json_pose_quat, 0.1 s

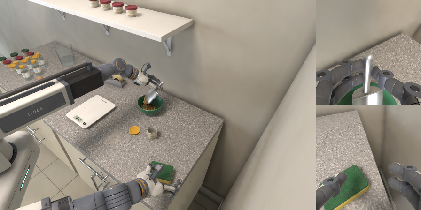R 619 89 92, 66 47 -58, 56 -83 -4, 64, tips 0 -41 145, 12 40 147, -12 40 147. L 655 549 153, 80 10 -59, 15 -99 3, 7, tips 0 12 145, 12 -13 146, -12 -12 146. Camera 530 -238 735, 11 74 -67, 99 -15 0
{"right": {"position": [0.619, 0.089, 0.092], "rotation": [0.148, -0.853, -0.251, -0.433], "gripper": 0.064, "thumb": [0.000, -0.041, 0.145], "index": [0.012, 0.040, 0.147], "middle": [-0.012, 0.040, 0.147]}, "left": {"position": [0.655, 0.549, 0.153], "rotation": [0.022, -0.890, -0.073, -0.450], "gripper": 0.007, "thumb": [0.000, 0.012, 0.145], "index": [0.012, -0.013, 0.146], "middle": [-0.012, -0.012, 0.146]}}

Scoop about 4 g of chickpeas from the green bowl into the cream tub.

{"right": {"gripper": 0.063}, "left": {"position": [0.653, 0.548, 0.154], "rotation": [0.059, -0.883, -0.083, -0.458], "gripper": 0.000, "thumb": [0.000, -0.017, 0.129], "index": [0.012, 0.014, 0.132], "middle": [-0.012, 0.013, 0.133]}}
